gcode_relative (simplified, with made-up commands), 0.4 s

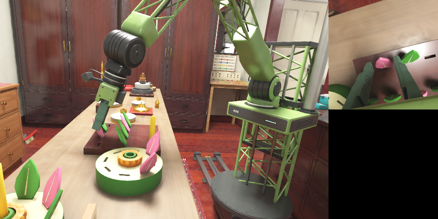R 991 42 856, 27 -16 -95, -49 -87 0, 41. Base. Camera 1169 643 1077, -55 -79 -25, -83 56 7

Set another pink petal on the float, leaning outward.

G91 G1 X1.5 Y-2.0 Z-10.3
